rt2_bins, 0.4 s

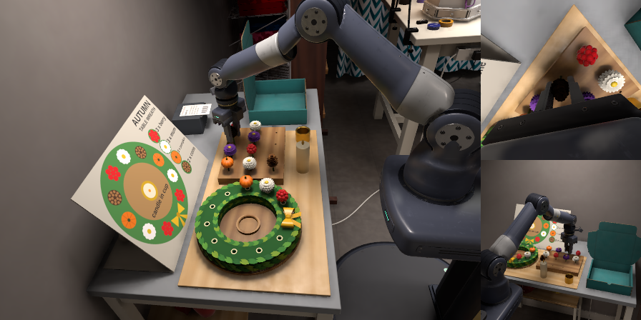R 614 -211 76, 0 -1 -100, -49 -87 1, 29. Base. Camera 368 629 695, 21 -74 -64, -98 -17 -12

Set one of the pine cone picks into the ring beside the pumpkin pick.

0 126 151 178 128 128 128 210 128 128 128
